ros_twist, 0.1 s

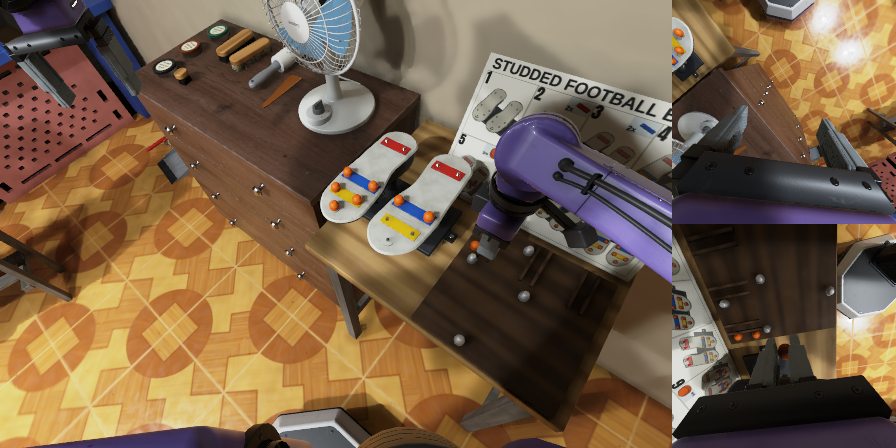R 372 -452 172, 0 0 -100, -69 72 0, 18. L 588 100 417, 0 0 -100, 0 100 0, 94. Base. Camera 111 -238 681, 56 5 -83, -10 -99 -13

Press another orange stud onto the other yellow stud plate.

right_twist: {linear: {x: 0.067, y: 0.157, z: 0.047}, angular: {x: 0.00, y: 0.00, z: 0.00}}
right_gripper: {position: 0.000}
left_twist: {linear: {x: 0.000, y: 0.000, z: 0.000}, angular: {x: 0.00, y: 0.00, z: 0.00}}
left_gripper: {position: 0.094}
cmd_vel: {linear: {x: 0.000, y: 0.000}, angular: {z: 0.00}}
